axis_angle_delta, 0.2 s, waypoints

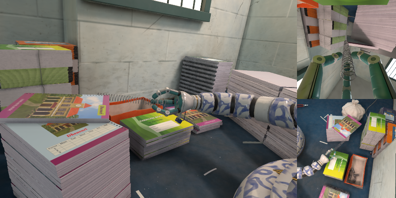R 664 18 229, 46 89 0, -83 43 36, 26, tips 0 -21 146, 20 11 146, -17 11 146. Camera 140 490 480, 73 -61 -33, -61 -78 9

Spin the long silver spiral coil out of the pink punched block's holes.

position: 0.0 0.0 -0.6; rotation: 0.46 0.89 0.00 20.6; gripper: 4.1; thumb: 0.0 -0.7 0.0; index: 0.7 0.4 0.0; middle: -0.7 0.3 0.0
